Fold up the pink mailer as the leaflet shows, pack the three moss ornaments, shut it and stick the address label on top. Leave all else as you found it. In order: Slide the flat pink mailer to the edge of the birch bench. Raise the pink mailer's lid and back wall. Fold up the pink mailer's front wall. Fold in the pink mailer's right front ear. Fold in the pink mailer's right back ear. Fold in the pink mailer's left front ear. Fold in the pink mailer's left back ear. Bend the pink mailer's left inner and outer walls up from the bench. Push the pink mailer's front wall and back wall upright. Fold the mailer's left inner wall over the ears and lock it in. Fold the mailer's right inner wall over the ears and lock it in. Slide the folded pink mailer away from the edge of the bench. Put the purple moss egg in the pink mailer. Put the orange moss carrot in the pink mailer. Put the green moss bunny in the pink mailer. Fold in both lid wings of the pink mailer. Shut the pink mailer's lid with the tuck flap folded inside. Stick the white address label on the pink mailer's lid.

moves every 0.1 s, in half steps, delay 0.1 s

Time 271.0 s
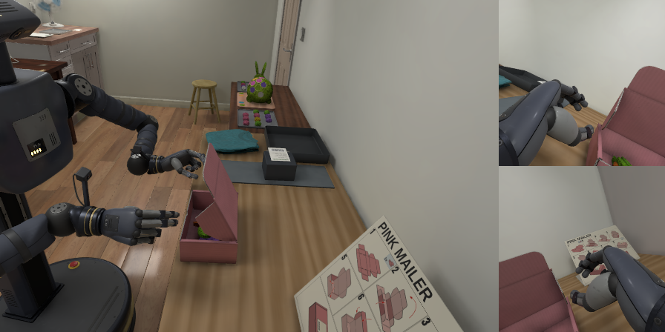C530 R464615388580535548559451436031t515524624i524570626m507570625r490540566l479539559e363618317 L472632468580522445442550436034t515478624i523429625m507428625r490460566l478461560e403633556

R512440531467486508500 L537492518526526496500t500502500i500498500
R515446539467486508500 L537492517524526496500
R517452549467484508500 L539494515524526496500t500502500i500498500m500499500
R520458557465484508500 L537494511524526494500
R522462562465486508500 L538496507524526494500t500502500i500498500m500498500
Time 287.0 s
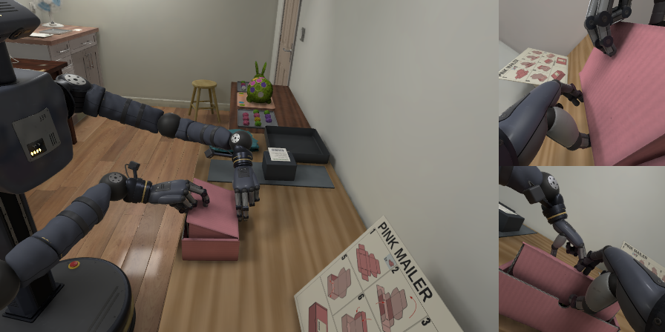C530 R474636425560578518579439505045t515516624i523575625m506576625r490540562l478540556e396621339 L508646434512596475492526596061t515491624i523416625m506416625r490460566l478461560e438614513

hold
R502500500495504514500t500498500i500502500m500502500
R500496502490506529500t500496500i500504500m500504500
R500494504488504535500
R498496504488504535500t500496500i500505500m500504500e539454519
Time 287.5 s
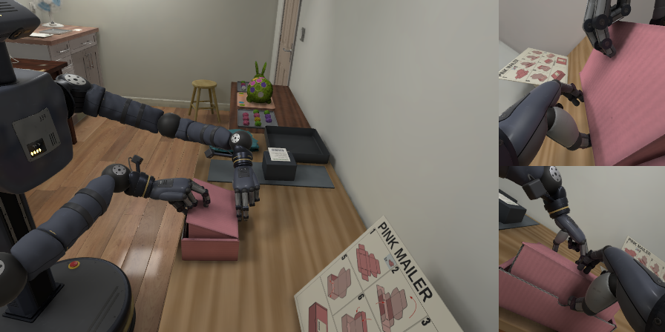C530 R474636425549586513587450506052t515512624i523579625m507580625r490540562l478540556e400618341 L508646434512596475492526596061t515491624i524416625m506416625r490460566l478461560e438614513

R498496502488506535500i501505500m500504500r500500502l500500501
R496498502490504535500i501506500m500504500
R496506502492504530500i500504501m499503501r500500502l500500501
R494514502493502522500i500503501r500500502l501500501
R494522502495502514500i500500501m499500501r500500502
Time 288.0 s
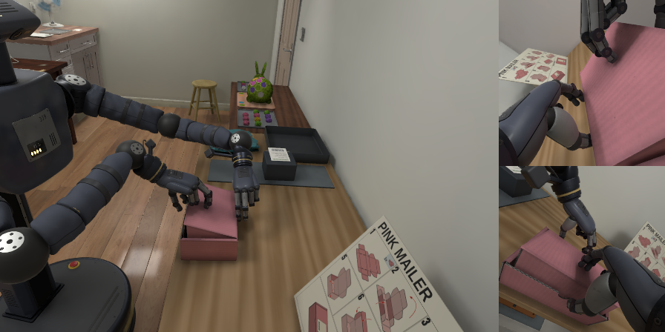C530 R472636425521598502598479506062t515509624i524586625m506587625r490540564l478540558e409609347 L507646434512596475493526596061t515491624i524416625m506416625r490460566l478461560e438614513

R496528500i500498500m500499501r500500502
R496530500m500498501l500499501
R496528498m500497500 Li499500500
Ri500499500
R498504500m500496500l500500501
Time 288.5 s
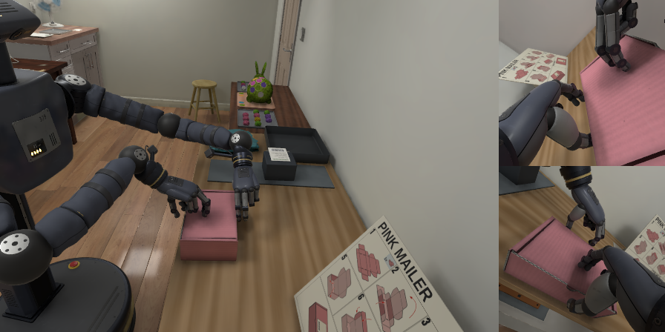C530 R470642425518598501598482505062t515509624i524585626m506588625r490540566l478539559e409611348 L507646434512596475493526596061t515491624i524416625m506416625r490460566l478461560e438614513

R498486500m500495500
R500464500
R502450500m500498500e508472499
R500454500m500501500e508470499
R500472500
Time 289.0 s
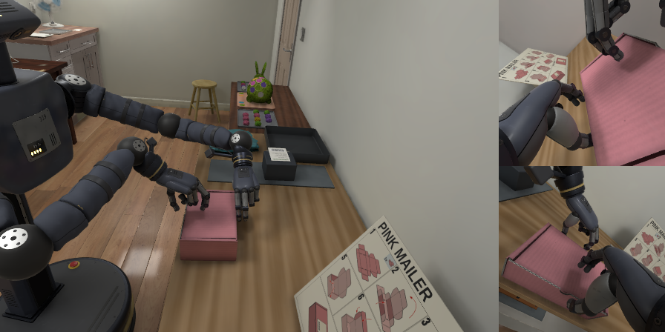C530 R470635425517598501598483505060t515509624i524584626m506583625r490540566l478539560e410608348 L507646434512596475493526596061t515491624i524416625m506416625r490460566l478461560e438614513

hold
hold
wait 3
R500500502
hold
L500500500
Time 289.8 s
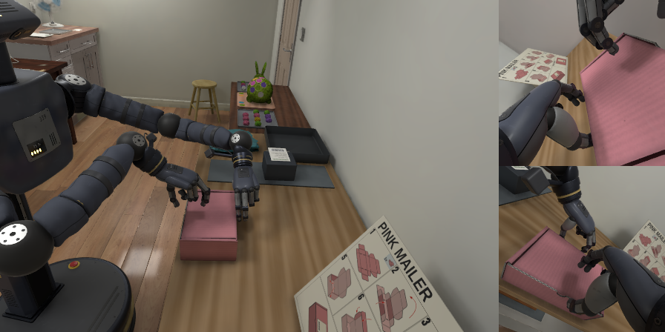C530 R470633425517598501598483505060t515509624i524584626m506584625r490540566l478539560e410605348 L507646434512596475493526596061t515491624i524416625m506416625r490460566l478461560e438614513

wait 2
R499492488502484498500t500503500i500499500m500499500 L502482506
R498486474502470496500t500511500i499496500m500495499r500500498l501500498 L503466510t500499500m500501500
R496482466504466496500t500505500i500496500m500495500r499500500l501500500 L503458512
R496482466504466496500t500504500i500495500m500495500 L499460514
R498484468504466496500t500502500i500495500m500496500r500500501 L493466522t500494500i500503500m500502500r500500499
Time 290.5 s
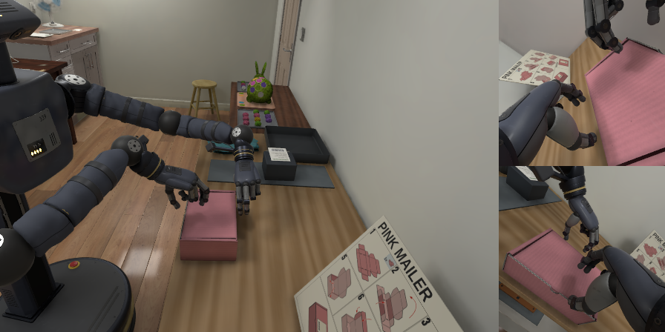C530 R470630421519598506595481522050t515516624i523581626m506580625r490540565l479539559e405605340 L508640436512596475493526596060t515491624i524416625m506416625r490460566l478461560e439612515

R498484470502466496500t500503500i500495500m500495500 L484474527t500497500m500503500r501500500
R498484470502466496500t500504500i500494500m500495500 L480478531t500494500i500503500r500500499
R498484468504466496500t500504500i500494500m500495500 L480476529t501487499i500507500m500507499r500500497l501500498
R498484468504466496500t500504500i500495500m500495500 L478478529t500497500i500502500m500502500r499500500l501500500
R498484468504466496500t500504500i500494500m500495500 L476480528t500490499i500506500m500506499r500500499l500500499
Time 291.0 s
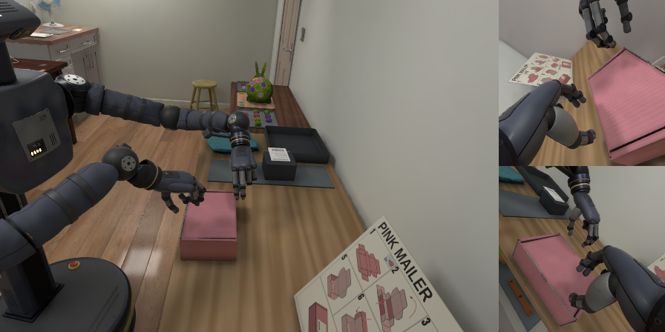C530 R469625412519597515582476551039t515519624i524573626m506573625r490540566l479539560e394602329 L504632443513596475493526596049t515484624i524420625m506420625r490460565l479461559e437610524

R498484468502466498500t500504500m500495500 L476482530t499504500i500501500m500501500r500500502l500500501
R498484468502466498500t500504500i500494500m500495500e485490487 L476482530t500501500i500503500m500503500
R500484470504466496500t500504500m500496500 L476482530
R500484470504466496500t499504500i500494500m500495500 L476480530t500499500i500503500m500503500
R498484468502466496500t499504500m500496500 L478482531t500495500m500502500
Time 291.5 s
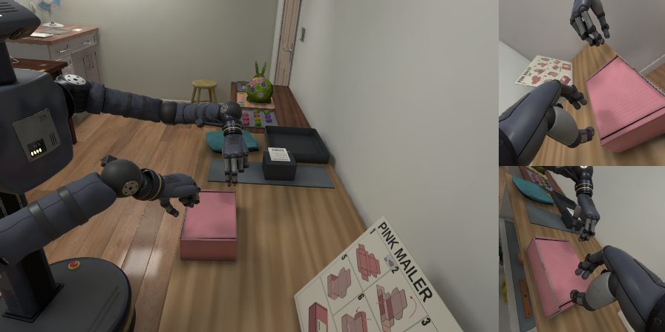C530 R469621404516596524561472574026t516525624i524565626m506566625r490540566l479539560e389601324 L497627451513596475493526596042t515481624i524424625m506425625r490460566l479461559e434609534

R498484470502466496500t500505500i500494500m500495500 L478482531t500498500i500503500m500502500
R498484470502466496500t500505500m500496500 L476480530t500496500i500503500m500502500
R498484470502466496500t500505500i500495500m500495500 L476480530t501488498i499507499m500507499r500500497l500500498
R500484470504466496500t500505500m500495500 L476482530t500499500i500501500m501500500r500499500l501500500
R500484472504468496500t500505500 L478484529t501490498i500506499m500505499r500500499l500500499
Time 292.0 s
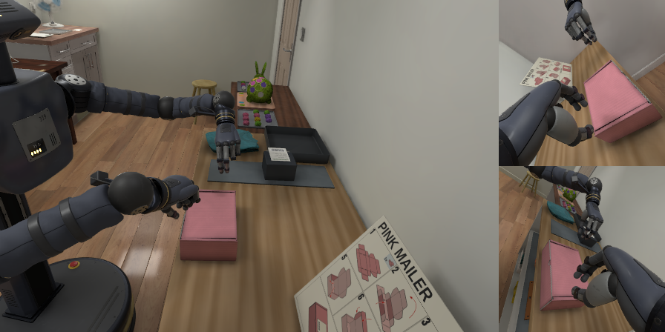C530 R469616395510595531534467588012t515532624i524558626m506559625r490540566l479539560e391602326 L491622460513596475493526596031t515475624i523429625m506429625r490460566l479461559e429608543

R499490484502480498500t500505500 L487490517t499504501i501499501m500499501r500500502l500500501
Rt500506499i499497499m500497499r500500499l500500499 L496496506t500495499i500503499m500504499r500500499l500500499
Rt500502500i500499500m501500500r499500500l500499500 Lt499506502i500498501m500499501r500500501l500500501
Rm500501500r500500501 Lt500504501
R500500500r500500501l500500501 B501500500
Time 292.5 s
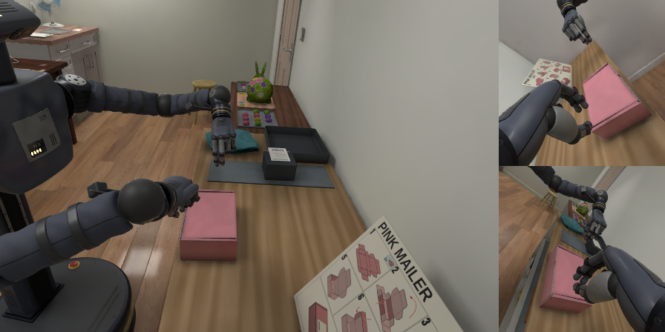C530 R469614392507594534519465592001t515539624i523555625m506554625r490540566l479539559e394602328 L488619464512596475493526596023t515471623i523433625m506432624r490460565l479461559e427607547

Li500499500 B509500497
Lt500501500 B524500492
B539500487
B548499484
B550499483
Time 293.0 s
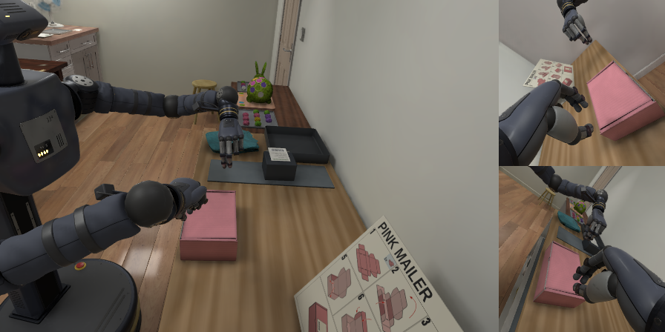C530 R476613388508594534521465591003t515538625i524555626m506556625r490540567l479539560e401602325 L496619459512596474495526596030t515475624i524431626m506431625r490460566l478461560e438607543

B545499486
B533500490
B517500495
hold
hold
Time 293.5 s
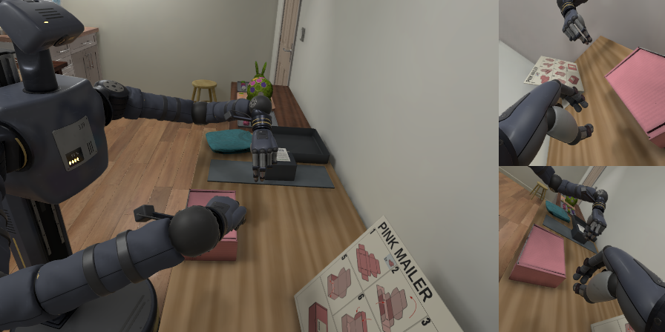C530 R495615376509594534526465590003t515538625i524555626m506556625r490540567l479539560e415602318 L519620447510596474499526597030t515475624i524430626m506431625r490460566l478461560e463607534

hold
hold
hold
hold
hold
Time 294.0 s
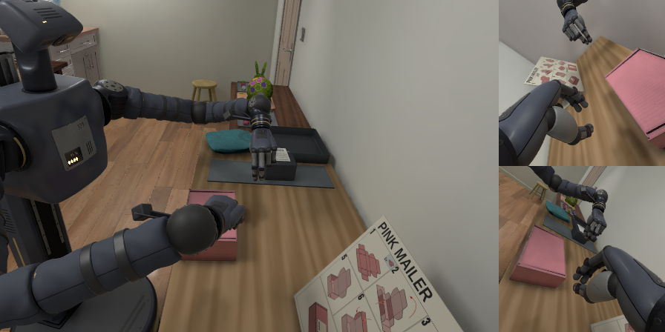C530 R494614377509594534526465590003t515538625i524555626m506556625r490540567l479539560e415602318 L518619447510596474499526597030t515475624i524430626m506431625r490460566l478461560e463607534

R494512528500498500500 L501498518503512492500
R492528556500494500500 L506500536505526484500
R494534566498494500500 L509500545507530482500
R492534566498494500500 L509500545507530482500
R490532563500494500500 L507498543507530480500
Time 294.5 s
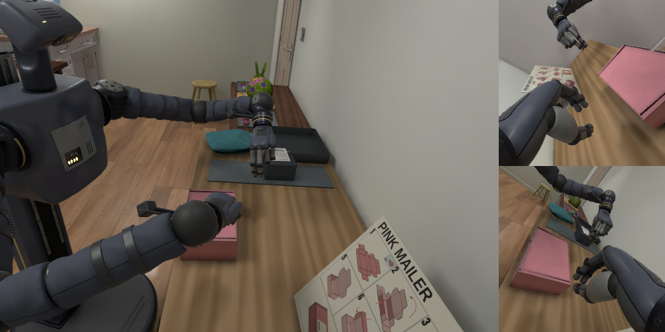C530 R492619386508594533523466591003t515538625i524555626m506556625r490540567l479539560e416605320 L519619454516596475516522596030t515475624i524430626m506431625r490460566l478461560e462607535

R492530558500494500500 L505498542507530480500
R496518536 L507500545507530482500
L509502545507530482500
L507500543507530482500
L505500540507530482500
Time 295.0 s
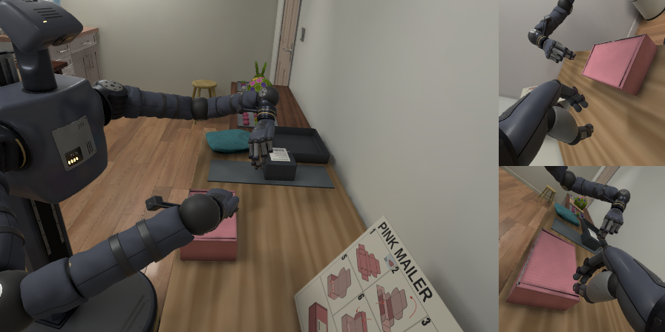C530 R491625398507594533519466592003t515538625i524555626m506556625r490540567l479539560e419609324 L521619466526593475546510588030t515475624i524430626m506431625r490460566l478461560e462604537

L507500543507530482500
R500500502 L507500545507530482500
Re498492496 L507500545507528482500
L507500543507528482500
L507500543507530482500
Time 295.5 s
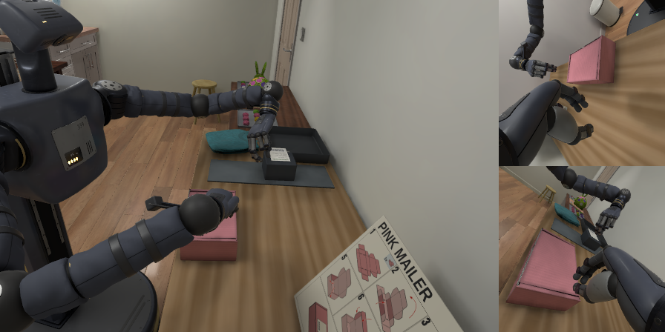C530 R491625398507594533519466592003t515538625i524555626m506556625r490540567l479539560e419609323 L523619478534590473570495571030t515475624i524430626m506431625r490460566l478461560e462601538

L507502543507530480500
L509502545507530480500
L507500545507530482500
L507498545507530482500
L507500543509530483500e491478515
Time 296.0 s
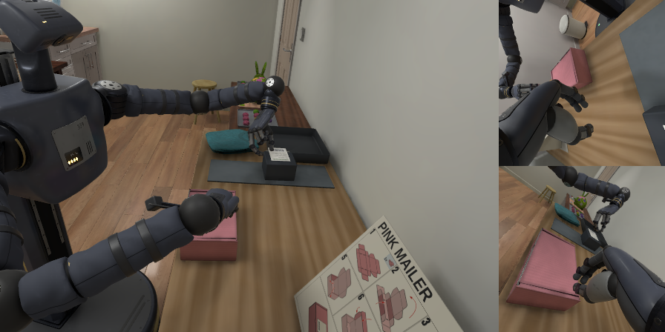C530 R491625398507594533519466592003t515538625i524555626m506556625r490540567l479539560e419608323 L526619490541585468585477548030t515475624i524430626m506431625r490460566l478461560e461599540

L509500543507528482500e493476516
L509500545507528482500e491480515
L507502545507530480500e489478519
L507500545507530480500
L509500545507530482500
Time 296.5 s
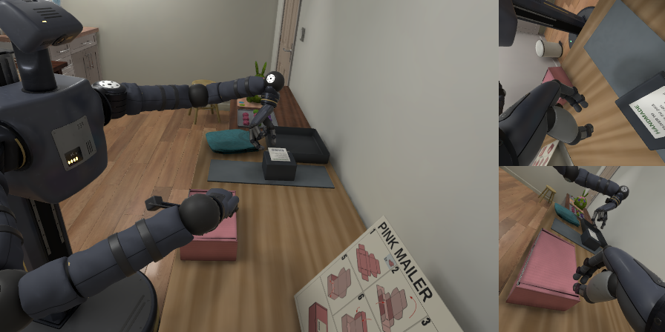C530 R491625398507594533519466592003t515538625i524555626m506556625r490540567l479539560e419608323 L528619502546580461589459520030t515475624i524430626m506431625r490460566l478461560e459593545

L509500545507530482500
L509500543507530482500
L509500543507530482500
L509500545507528480500
L507500545507528480500
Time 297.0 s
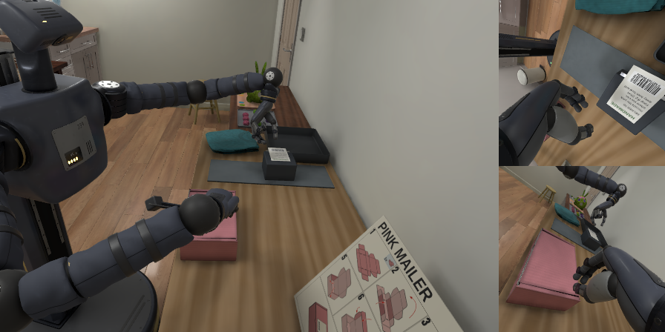C530 R491625398507594533519466592003t515538625i524555626m506556625r490540567l479539560e419608323 L530619514546575453582444492030t515475624i524430626m506431625r490460566l478461560e456591548

L507500545507530482500
L509500545507530482500
L511500543507530482500
L509500545507530480500
L509502545507530480500
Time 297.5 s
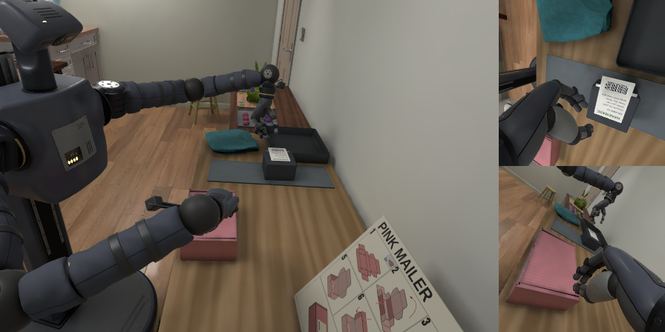C530 R491625398507594533519466592003t515538625i524555626m506556625r490540567l479539560e419608323 L533619526544570444565432466030t515475624i524430626m506431625r490460566l478461560e452590552

L509502543507530482500
L509504543507528482500
L509506541507528480500
L509510541507530480500
L509514541507530482500
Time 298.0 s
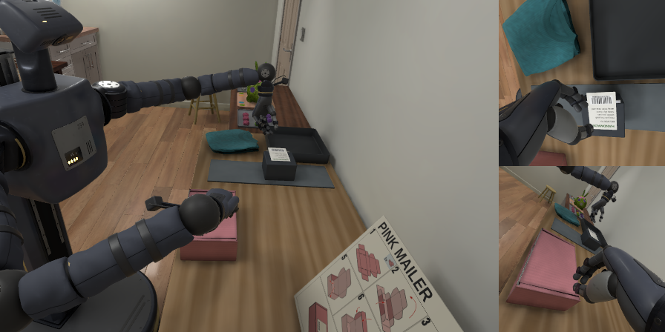C530 R491625398507594533519466592003t515538625i524555626m506556625r490540567l479539560e419608323 L535620538540567437540426446030t515475624i524430626m506431625r490460566l478461560e448590556

L507520539507530482500
L508526535505528482500
L511542523505526484500
L511552513505520486500
L508536505503510492500
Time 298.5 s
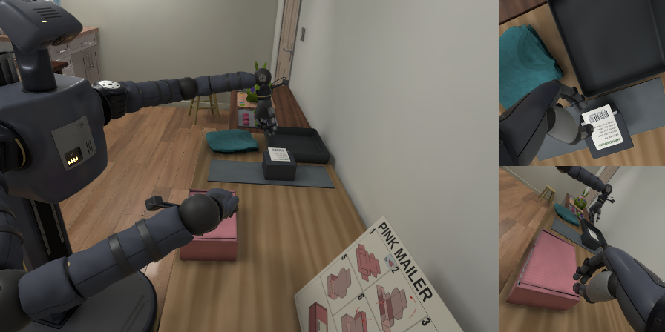C530 R491625398507594533519466592003t515538625i524555626m506556625r490540567l479539560e419608323 L537627548532565431510425435030t515475624i524430626m506431625r490460566l478461560e445592558

L502512502
hold
hold
L505512484
L512526469
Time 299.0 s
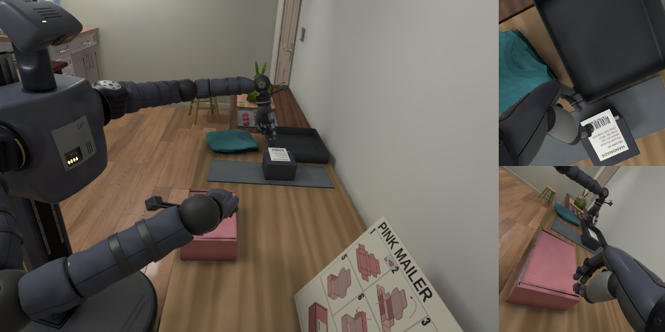C530 R491625398507594533519466592003t515538625i524555626m506556625r490540567l479539560e419608323 L538632548531564430505425433030t515475624i524430626m506431625r490460566l478461560e444594559

L514530465
L512524471
L510522475
L507520478
L505512486
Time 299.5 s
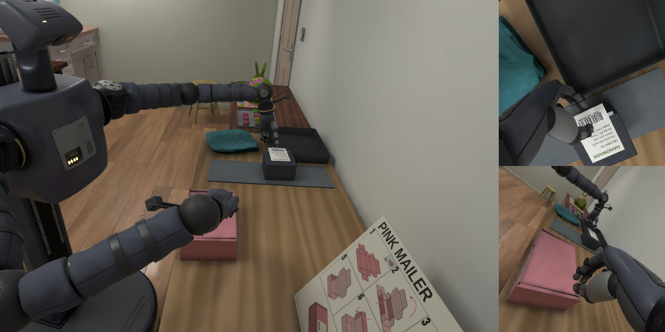C530 R491625398507594533519466592003t515538625i524555626m506556625r490540567l479539560e419608323 L541639540531565430505426433030t515475624i524430626m506431625r490460566l478461560e447597556

hold
L500500500
Lt500496500i500505500m500504500
L500500500t500495500m500505500
Lt500495500i500506500m500505500
Lt500495500i500506500m500505500
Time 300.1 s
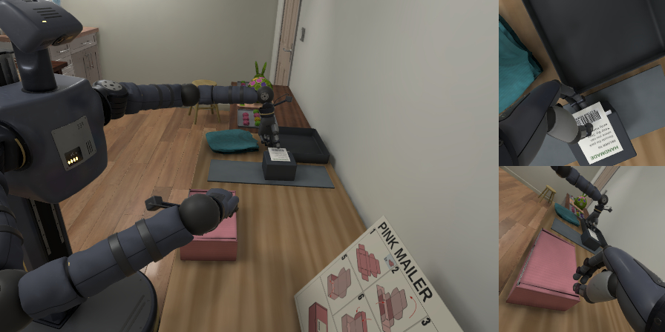C530 R491625398507594533519466592003t515538625i524555626m506556625r490540567l479539560e419608323 L542641539531565430505426433024t515473624i524434626m506434625r490460566l478461560e447597556

Lt500496500i500506500m500505500
Lt500496500i500506500m500505500
Lt500496500i500506500m500505500
Lt500496500i500506500m500505500
Lt500496500i500506500m500505500
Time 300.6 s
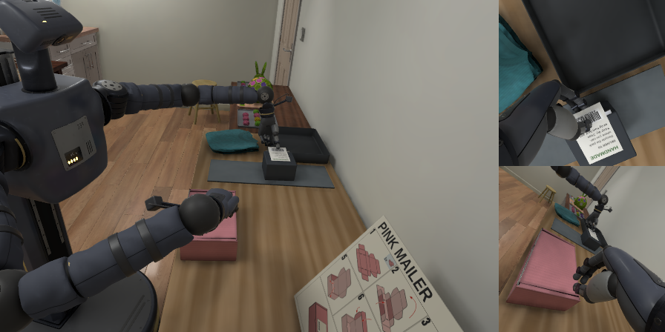C530 R491625398507594533519466592003t515538625i524555626m506556625r490540567l479539560e419608323 L542641539531565430505426433010t515467624i524442626m506441625r490460566l478461560e447597556

Lt499495500i500506500m500505500
Lt499497500m500505500
Lt500496498i499504498m500501499
Lt501490496i498506497m500502498r500500497l501500498
Lt501486495i498506497m500503497
